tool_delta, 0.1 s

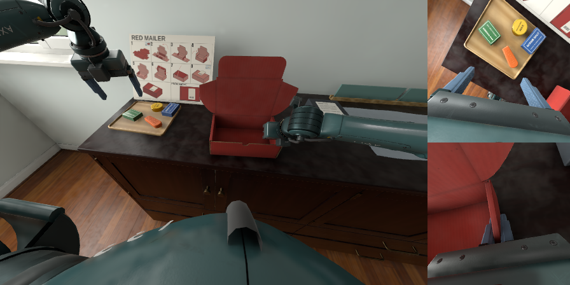R 217 365 387, 5 78 62, 100 0 -8, 9. L -296 217 430, -4 97 26, 98 0 18, 100. Base. Head 9 46. Camera 392, 0 72 70, 100 0 0

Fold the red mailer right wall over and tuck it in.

R500499500500500500491 L501499501500500500500 B509516483 E501500
